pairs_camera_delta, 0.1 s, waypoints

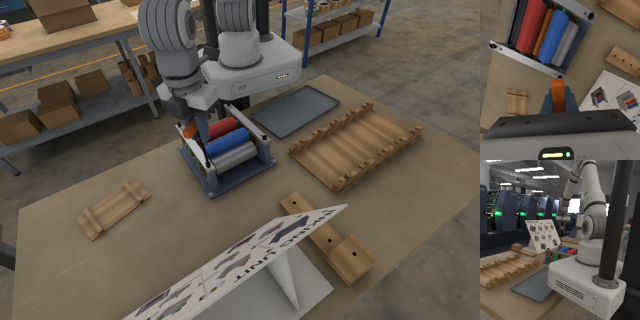R -89 -55 532, 9 67 74, 88 29 -37, 17. Base. Camera 552, -9 -68 -73

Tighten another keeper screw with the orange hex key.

position x=+1 y=+4 z=+4 rotation rx=-0.1 ry=+0.2 rz=+0.4 grip=-17 | base forward=+0 left=+0 turn_left=+0.0
